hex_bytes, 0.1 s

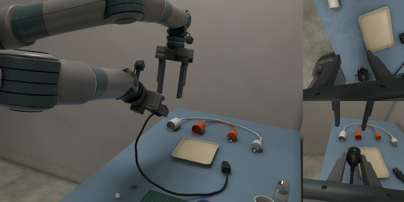R 51 359 1030, 44 53 73, 85 1 -52, 36. L 87 320 1129, -5 100 -9, 85 -1 -52, 70. Camera 1330, 2 30 95, 100 -7 0

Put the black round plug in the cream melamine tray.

7FF8007FB800800800CD474583582080C8317F3738
